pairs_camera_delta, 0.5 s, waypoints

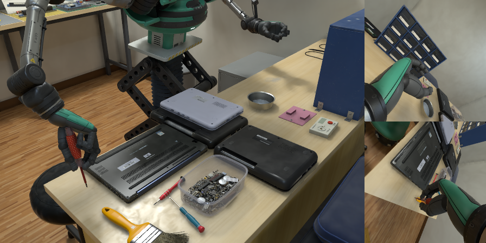R -239 101 765, 8 100 0, 79 -6 60, 7, tips 16 35 124, 24 58 125, 6 56 125, -10 44 56, -22 42 50. L 373 -357 1317, -19 52 -83, -98 -5 20, 42, tips 15 -18 124, 23 -75 126, 6 -75 125, -10 -40 66, -21 -39 60. Base. Camera 584, -2 -86 -51

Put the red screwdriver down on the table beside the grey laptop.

R: position x=-26 y=+24 z=+32 rotation rx=-18.0 ry=+12.4 rz=-19.4 grip=-6 thumb thumb_x=+1 thumb_y=+14 thumb_z=-5 index index_x=-3 index_y=-11 index_z=-4 middle middle_x=+0 middle_y=-6 middle_z=-2 ring ring_x=+0 ring_y=+0 ring_z=+0 little little_x=+0 little_y=+0 little_z=+0 | L: position x=+0 y=+0 z=+0 grip=+1 thumb thumb_x=+0 thumb_y=+0 thumb_z=+0 index index_x=+0 index_y=+0 index_z=+0 middle middle_x=+0 middle_y=+0 middle_z=+0 ring ring_x=+0 ring_y=+0 ring_z=-1 little little_x=+0 little_y=+0 little_z=+0 | base forward=+0 left=+0 turn_left=+0.0
